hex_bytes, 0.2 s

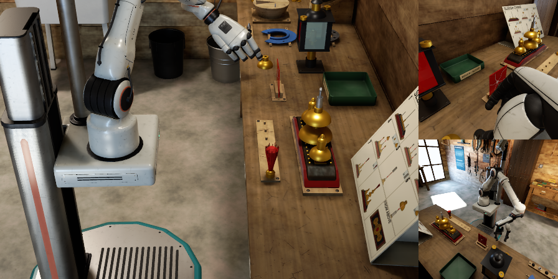R 154 945 1934, 52 80 29, 48 0 -88, 27, tips 21 33 177, 22 100 178, 9 61 105, -14 57 94, -30 55 84. Base. Camera 1040, -1 57 82, 100 1 0

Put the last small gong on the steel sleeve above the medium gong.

8A06A095E87D83A750CE5800800800800800800800800800800800800800800800800800800
